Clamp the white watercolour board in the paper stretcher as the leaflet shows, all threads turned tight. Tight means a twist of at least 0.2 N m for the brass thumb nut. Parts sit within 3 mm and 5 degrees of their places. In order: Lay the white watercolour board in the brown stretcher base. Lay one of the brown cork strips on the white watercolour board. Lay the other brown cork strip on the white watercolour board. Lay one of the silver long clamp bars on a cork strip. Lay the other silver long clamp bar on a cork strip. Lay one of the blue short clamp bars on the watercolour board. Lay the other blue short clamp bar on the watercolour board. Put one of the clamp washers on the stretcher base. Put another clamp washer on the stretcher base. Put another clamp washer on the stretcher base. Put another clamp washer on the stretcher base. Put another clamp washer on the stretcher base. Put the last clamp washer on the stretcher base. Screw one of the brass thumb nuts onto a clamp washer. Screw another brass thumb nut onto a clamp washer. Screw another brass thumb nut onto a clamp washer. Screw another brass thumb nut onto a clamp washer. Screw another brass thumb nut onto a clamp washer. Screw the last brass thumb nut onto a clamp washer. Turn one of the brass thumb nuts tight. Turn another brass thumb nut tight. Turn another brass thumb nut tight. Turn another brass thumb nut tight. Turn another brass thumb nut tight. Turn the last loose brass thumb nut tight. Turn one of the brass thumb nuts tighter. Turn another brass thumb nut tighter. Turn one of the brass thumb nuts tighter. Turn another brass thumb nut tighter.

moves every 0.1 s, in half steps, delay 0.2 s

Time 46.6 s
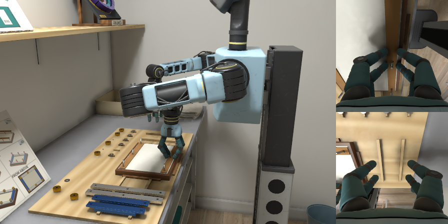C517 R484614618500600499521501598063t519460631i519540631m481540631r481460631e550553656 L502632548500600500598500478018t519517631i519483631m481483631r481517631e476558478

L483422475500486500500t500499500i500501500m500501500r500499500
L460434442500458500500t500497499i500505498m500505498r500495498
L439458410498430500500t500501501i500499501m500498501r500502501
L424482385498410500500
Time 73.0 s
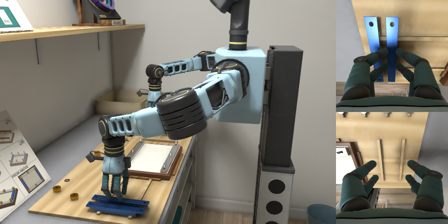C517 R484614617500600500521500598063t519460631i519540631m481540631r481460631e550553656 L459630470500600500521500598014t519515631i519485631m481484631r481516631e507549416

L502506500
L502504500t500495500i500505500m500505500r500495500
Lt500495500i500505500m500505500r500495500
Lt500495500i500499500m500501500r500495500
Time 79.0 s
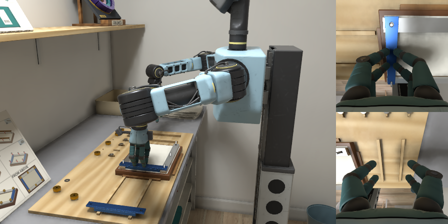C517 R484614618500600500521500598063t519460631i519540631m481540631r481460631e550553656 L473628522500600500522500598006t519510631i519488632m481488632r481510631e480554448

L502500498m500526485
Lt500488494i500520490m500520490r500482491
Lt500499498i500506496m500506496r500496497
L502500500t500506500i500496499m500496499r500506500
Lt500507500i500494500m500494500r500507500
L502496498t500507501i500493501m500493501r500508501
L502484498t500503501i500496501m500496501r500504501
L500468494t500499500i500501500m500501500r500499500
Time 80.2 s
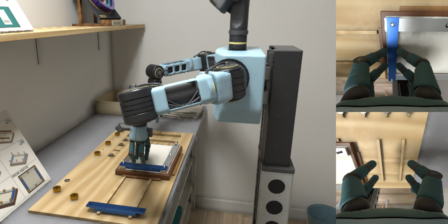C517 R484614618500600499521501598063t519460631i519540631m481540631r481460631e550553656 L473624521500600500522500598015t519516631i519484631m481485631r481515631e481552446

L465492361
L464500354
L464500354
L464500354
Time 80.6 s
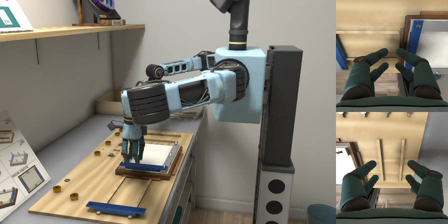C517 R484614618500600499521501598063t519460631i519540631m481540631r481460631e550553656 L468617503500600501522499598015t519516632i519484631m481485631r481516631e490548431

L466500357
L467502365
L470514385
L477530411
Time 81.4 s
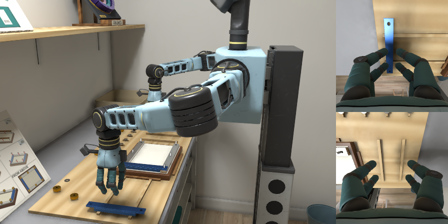C517 R484614617500600500521500598063t519460631i519540631m481540631r481460631e550553656 L457622461500600501522499598015t519516632i519484631m481485631r481516631e513547413

L502510500
hold
hold
hold
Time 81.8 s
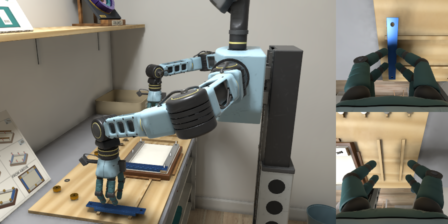C517 R484614617500600500521500598063t519460631i519540631m481540631r481460631e550553656 L456628460500600500522500598015t519516632i519484631m481485631r481516631e512548413

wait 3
R496500500500510500500t500512500i500488500m500488500r500512500 L504506500
R486500499500522500500 L504514502500498500500
R472502499498540500500t500512500i500488500m500488500r500512500 L502520502
R458502500498558500500t500512500i500488500m500488500r500512500 L500522500
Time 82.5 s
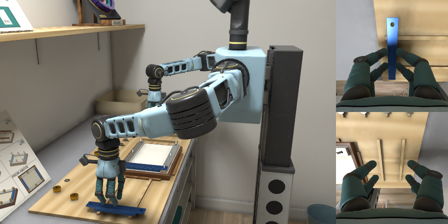C517 R484614617500600500522500598059t519462631i519538631m481538631r481462631e550553656 L456628460500600500522500598015t519516632i519484631m481485631r481516631e512548413

R442504500498580500500t500512500i500488500m500488500r500512500 L502518500
R430506499498596500500t500512500i500487500m500488500r500512500 L504512500t500494500i500505500m500506500r500494500
R424506497498606500500t500503499i500495499m500496499r500504499e439508472 L502506500
R422506497496610500500t500508497i500487496m500488496r500512496 L502504500t500493500i500505500m500506500r500494500
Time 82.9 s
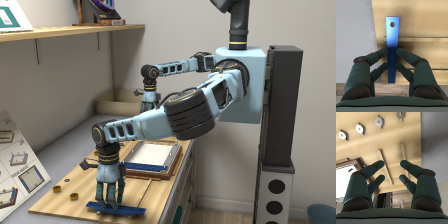C517 R477615617500600498552501585027t519479631i519523631m481523631r481477631e544554653 L456632460500600500521500598015t519516632i519484631m481485631r481516631e511549414

R422506497498612500500t500502499i500497499m500497499r500503499 Lt500493500i500506500m500506500r500494500
R424510497498610500500t500508498i500489496m500489496r500511496 Lt500497499i500502499m500503499r500498499
R436514500498600500500t500511496i500484493m500484493r500516493 Lt500492496i500511495m500512495r500489495
R450520498498584500500t500499500i500499500m500500501r500501500 Lt500486492i500521489m500522489r500480489
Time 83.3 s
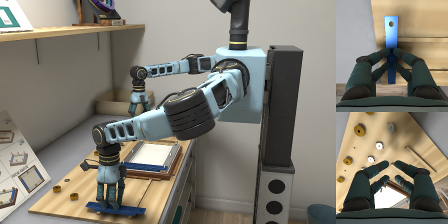C517 R463616617500600496593501536008t519487629i519512629m481513629r481487629e534556648 L457632460500600500521500598006t519510632i519488632m481488632r481510632e511549414

R464532499498556500500t500503500i500494499m500495499r500506499 Lt500482490i500527485m500527484r500474485
R472544499500530500500t500495503i500508504m500507504r500493504 L502504500
R482554499500512500500 L502496500
R490554500 L502486500
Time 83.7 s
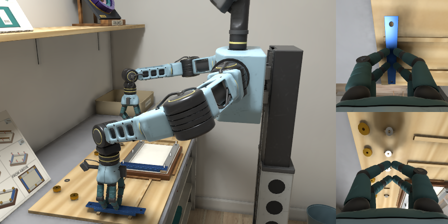C517 R453620617499600495599500484000t519491629i519506628m481508628r481493628e526559642 L457632460500600500521500598006t519510632i519488632m481488632r481510632e511549414

R498542500 L502468498
R502526500t500499500 L504450504
L509432524
L516422553
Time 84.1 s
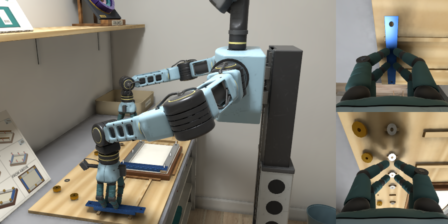C517 R450629617500600495598499478009t519487631i519512631m481513631r481487631e524562639 L456630460500600500521500598006t519510632i519488632m481488632r481510632e511548413

L522438591e461488519
L531466621
L535488639500500500500
L538496648
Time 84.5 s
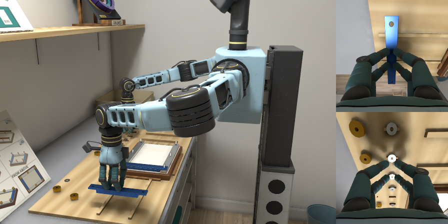C517 R450631617499600495598500478010t519487631i519513631m481513631r481487631e524563639 L459619468500600500521500598006t519510632i519488632m481488632r481510632e511547414

L540498648
L540498648e410506591
L540498648e414506605
L540498650e419506619
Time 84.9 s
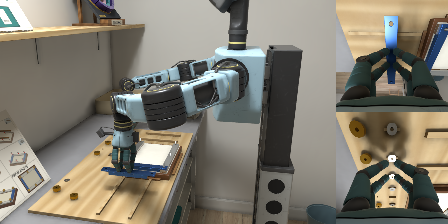C517 R450631617499600495598500478010t519487631i519513631m481513631r481487631e524563639 L464617493500600499521501598006t519510632i519488632m481488632r481510632e496547424

L540500650
L540498650
L538498648
L538498648
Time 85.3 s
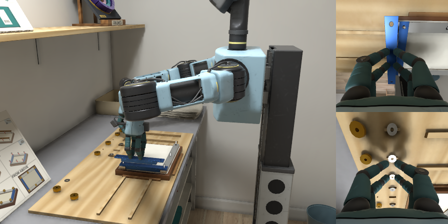C517 R450631617499600495598500478010t519487631i519513631m481513631r481487631e524563639 L471617519500600499521501598006t519510632i519488632m481488632r481510632e481548444

L538498648
L540498648
L538498644
L537500634
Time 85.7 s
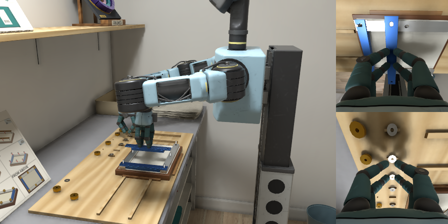C517 R450631617499600495598500478010t519487631i519513631m481513631r481487631e524563639 L477617545500600499521501598006t519510632i519488632m481488632r481510632e475551469

L530510607
L521520575
L511522538
R502498496 L503516514
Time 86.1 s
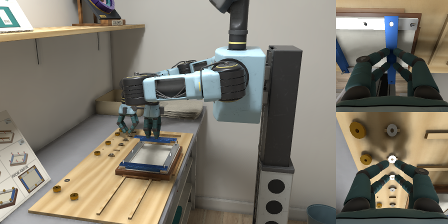C517 R450631617499600495598500478010t519487631i519513631m481513631r481487631e524563639 L484618568500600499521501598006t519510632i519488632m481488632r481510632e477553493

L500508500
hold
L500500498
hold
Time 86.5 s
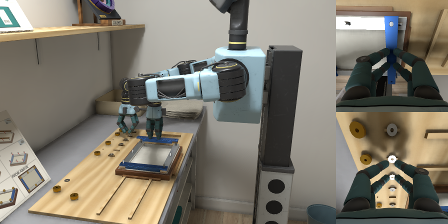C517 R450631617499600495598500479010t519487631i519513631m481513631r481487631e524563639 L485621574500600500521500598006t519510632i519488632m481488632r481510632e479555498

hold
hold
hold
hold
hold
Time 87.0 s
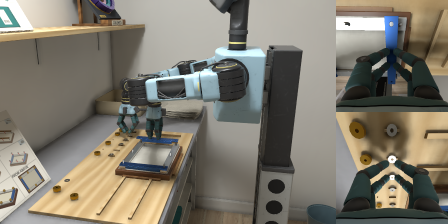C517 R450631617499600495598500478010t519487631i519513631m481513631r481487631e524563639 L485621574500600500521500598006t519510632i519488632m481488632r481510632e479555498

hold
hold
L502498496
hold
hold
L502498496
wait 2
L502498504502500498500
L504498510502500496500
L503498516504500494500
L503498516504502494500
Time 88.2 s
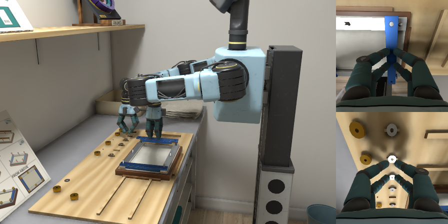C517 R450631617499600495598500479010t519487631i519513631m481513631r481487631e524563639 L485621574500600501521499598006t519510632i519488632m481488632r481510632e479555498

L503498514504502494500
L504500510504500494500
L504502506504500496500
L502504502504500496500
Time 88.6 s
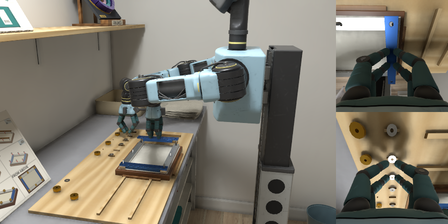C517 R450631617499600495598500478010t519487631i519513631m481513631r481487631e524563639 L485622577504600502522497598006t519510632i519488632m481488632r481510632e480556499

L500506498
L500510498
L500516498
L502520498
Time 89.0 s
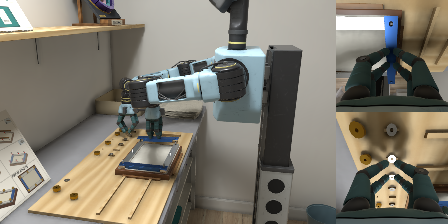C517 R450631617499600495598500479010t519487631i519513631m481513631r481487631e524563639 L485623578506600504522494597006t519510632i519488632m481488632r481510632e480557499

L502520496
L502518496
L502514498496500506500
L504510500492500510500
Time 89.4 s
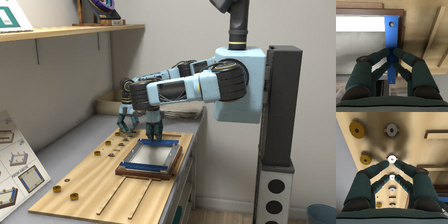C517 R450631617499600495598500479010t519487631i519513631m481513631r481487631e524563639 L485626578506600504522494597006t519510632i519488632m481488632r481510632e481559500

L504504500492500510500
hold
Li500525486m500526485r500487491
hold
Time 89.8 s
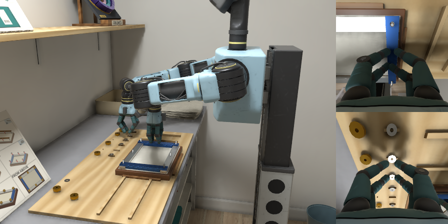C517 R450631617499600495598500479010t519487631i519513631m481513631r481487631e524563639 L485628578502600500522499598006t519511632i519489631m481489631r481499627e482559502

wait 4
Lr500488493
Lt500486493i500518490m500519490r500494497
L502498498t500496497i500506497m500506497r500507503
Lt500503499i500496500m500496500r500516505
Lt500504500i500495500m500495500r500515505
Lt500505500i500494500m500495500r500511503
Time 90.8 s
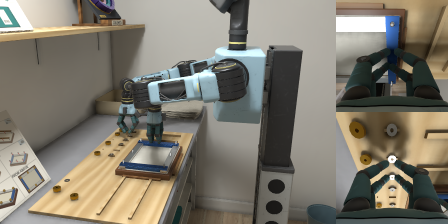C517 R450631617499600495598500479010t519487631i519513631m481513631r481487631e524563639 L485628578502600500522499598006t519512631i519489631m481489631r481502627e482559503

Lt500503500i500497500
Lt500501500
hold
hold
hold
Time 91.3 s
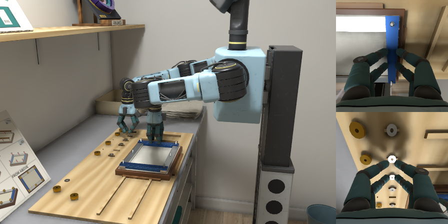C517 R450631617499600495598500479010t519487631i519513631m481513631r481487631e524563639 L485628578502600500522499598016t519516631i519484631m481484631r481515631e482558503

hold
hold
hold
L502498498
L502488498500500502500
L502480498498500504500
L502480498
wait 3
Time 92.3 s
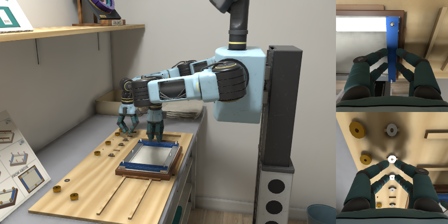C517 R450631617499600495598500479010t519487631i519513631m481513631r481487631e524563639 L485626578500600499522501598016t519516631i519484631m481484631r481515631e482557503

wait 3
R502506496 L502482498
R502514494 L498466494502498500500r500501500
R502520494 L477456477504482500500
R502520494 L450460454508462502500
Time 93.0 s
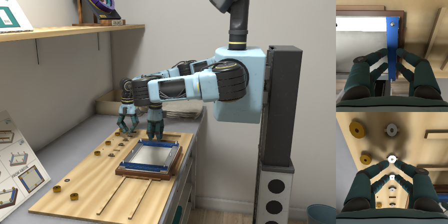C517 R450631617499600495598500478010t519487631i519513631m481513631r481487631e524563639 L485625578500600499522501598016t519516631i519484631m481484631r481515631e482557503

R500516496 L419472429512438502500
R500512496t500505500i500495500m500495500r500505500 L399486412514422501500
R502506496500500502500 L388496404516414499500
R502504498t500505500i500495500m500495500r500505500 L386498401516412497500
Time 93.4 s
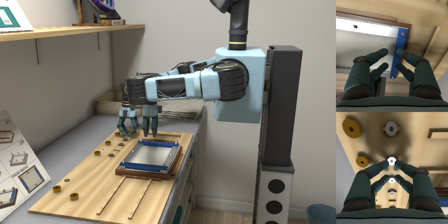C517 R450635617499600495598500478010t519487631i519513631m481513631r481487631e524564638 L478618572499600503503497600016t519516631i519484631m481484631r481516631e478554494

Rt500505500i500495500m500495500r500505500 L386500401518412495500
Rt500501500i500499500m500497500r500503500 L386500401518412493500
Rt500504498i500494497m500495498r500504498 L384500401518412491500
Rt500507496i500489495m500491495r500508495 L384500401518412491500
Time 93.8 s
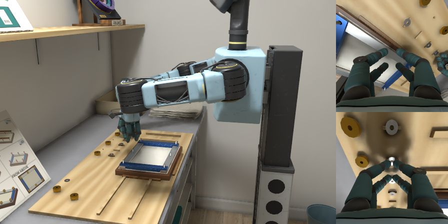C517 R450635616498600495598501478002t519491632i519509632m481508631r481492631e524565638 L458617556496599513452487587016t519516631i519484631m481484631r481516631e475554474

Rt500509495i500486493m500488493r500511493 L384500403520412489500
Rt500509496r500511495 L386500403521412487500
Rm500490495 L386500403523414483500
R502500498 L386500403523416483500
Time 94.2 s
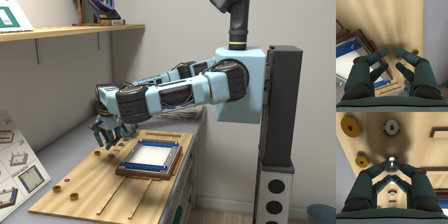C517 R450635616498600495598501478002t519491631i519509631m481506630r481494630e524565638 L437617539493597522413484547016t519516631i519484631m481484631r481516631e477556459

R502494498 L393506410523418481500
R502482498 L405514420521426481500
R502466500 L432530439515446487500
R504448498 L456544460508468492500
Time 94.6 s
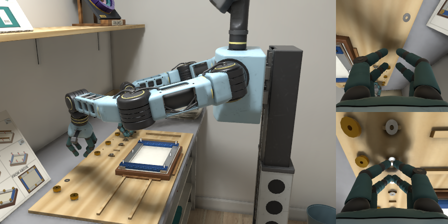C517 R450635616498600495598500478002t519491631i519509631m481506630r481494630e524565638 L417618522491595531400492496016t519516631i519484631m481484631r481516631e479558454

R511424486500496500500 L481556481504486498500
R519410467500490500500 L492558494
R537424429500476500500 L500546500
R554452394500462498500 L502528500
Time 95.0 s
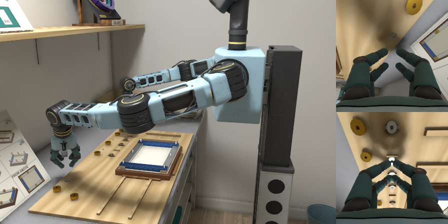C517 R450628616498600495598501479002t519491631i519509631m481506630r481494630e525562640 L406625513489593536405500470016t519516631i519484631m481484631r481516631e479561457

R567480371500452498500
R569492363500450498500
R569500365500452498500e473506475
R565504372498454498500
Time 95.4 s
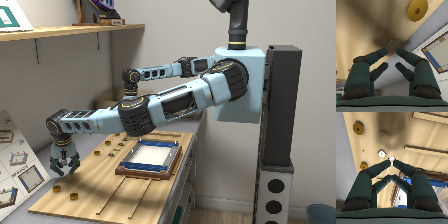C517 R458617600499600495600501498002t519491631i519509631m481506630r481494630e525559641 L406631513489593536405500470016t519516631i519484631m481484631r481516631e479564459

R552514400498464498500
R537526431498474498500
R519528465
R511522484
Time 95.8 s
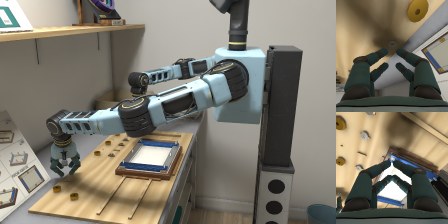C517 R469618578500600495597501525002t519491631i519509631m481506630r481494630e521560637 L406631513489593536405500470016t519516631i519484631m481484631r481516631e479564459

hold
hold
hold
hold
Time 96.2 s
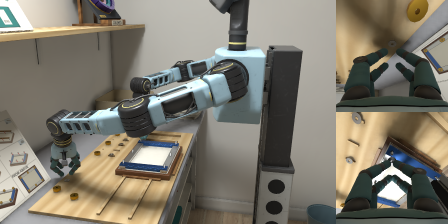C517 R471622574502600495595500530002t519491631i519509631m481506630r481494630e520562635 L406631513489593536405500470016t519516631i519484631m481484631r481516631e479564459

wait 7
L504498502
hold
hold
L504498500
hold
hold
R500500508
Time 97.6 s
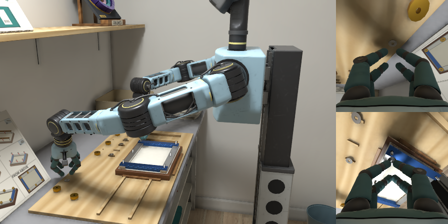C517 R471622574502600495595500530002t519491631i519509631m481506630r481494630e520562635 L406631514489593536405500470016t519516631i519484631m481484631r481516631e479564459

R497500514
R497500518
R497502514
R500504510
R500506506
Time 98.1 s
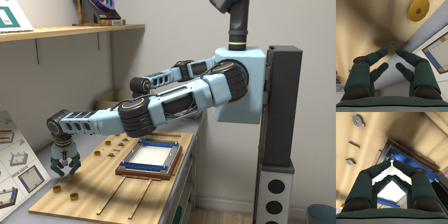C517 R471622575502600495595500530002t519491631i519509631m481506630r481494630e520562636 L406631514489593536405500470016t519516631i519484631m481484631r481516631e479564458

R502508502
R502512500
R502518500
R502520500r500510495
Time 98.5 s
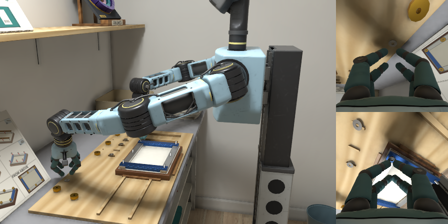C517 R470623577502600495595500530002t519491631i519509631m481506630r481494630e521563636 L406631514489593536405500470016t519516631i519484631m481484631r481516631e479564458

R502516500t500505497i500491496m500495497r500505497
Rt500498499i500501499m500505500r500496500
R502504500t500492500i500507500m500511501r500489501
Rt500491501i500508500
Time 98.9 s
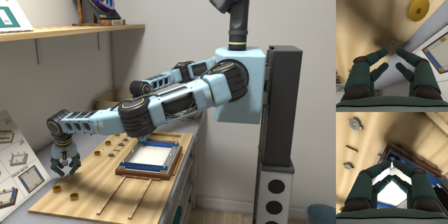C517 R470626577502600495595500530002t519491631i519509631m481506630r481494630e521564636 L406631514489593536405500470016t519516631i519484631m481484631r481516631e479564458

Ri500508501m500508501r500492501
Rt500498500i500504500
Ri500501500
hold
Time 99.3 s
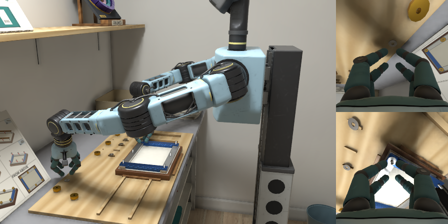C517 R470627577502600495595500530017t519483631i519516631m481516631r481484631e521564636 L406631514489593536405500470016t519516631i519484631m481484631r481516631e479564459

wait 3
R502482500 L502506500500498500500
R498466498500502502500t500504500i500496500m500496500r500504500 L500516502
R477450485500512502500t500503499i500495498m500495498r500506498 L500522502
R449448468500524500500t500503500i500496500m500496500r500503500 L500522500
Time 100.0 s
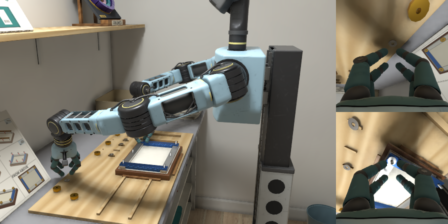C517 R470626577502600495595500530018t519483631i519518631m481518631r481483631e521564636 L406631514489593536405500470016t519516631i519484631m481484631r481516631e479564459

R414460447500540500500t500502500i500496499m500496499r500504499 L502518498
R389480432500552500500t500501501i500500501m500500501r500500501 L502514498t500495500i500504500m500505500r500494500
R381496425500558500500t500502499i500497499m500496499r500504499
R387508428500556502500t500500501i500501501m500501501r500499501 Lt500495500i500504500m500505500
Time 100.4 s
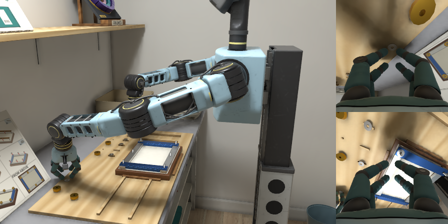C517 R462618573501600495598500518010t519486631i519513630m481513631r481487631e515561630 L406635514488593536405500469016t519516631i519484631m481484631r481516631e479566461

R412526445500544502500 L506504500t500495500i500505500m500505500r500494500
R439544464502530504500t500499501 Lt500494500m500505500r500494500
R469558481m500501500r500499500 Lt500494500i500505500m500505500r500494500
R486562493 Lt500493499i500505500m500505500
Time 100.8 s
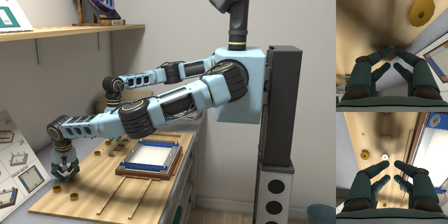C517 R442619560500600495599499486009t519487631i519513631m481512631r481488631e504561609 L405636514488593536405499469008t518512632i519489631m481490631r481510631e479566461

R496548498 Lt501492499i500505500
R500530502 Lt501493498i500503499m500505498r500494498
Lt501490496i500508496m500510495r500488495
L508504502t501487494i500512493m500515492r500484492
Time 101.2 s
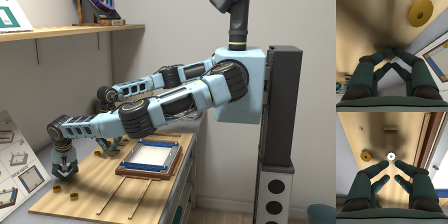C517 R438629557499600496598500479010t519487632i519513631m481513631r481487631e503564601 L405636513487593535405499469001t518511633i519494631m481493632r481507632e479566461

L508498502m500514493
L508488502
L506472502
L504454502t500490496i500512495m500512495r500487494
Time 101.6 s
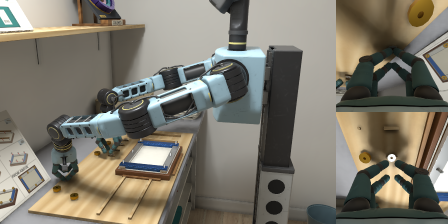C517 R438631557498600496598501479010t519487632i519513631m481513631r481487631e503564600 L405636514488593535405499469001t518510632i519493631m481494631r481505632e479566461

L510430502t500493497i500509496m500508496r500491496
L522412507500502500500t500494498i500507497m500507497r500493497
L557420518500514500500t500494497i500508496r500492496e504462452
L593440530500528500500t500493497i500510496m500509496r500491496e512472444
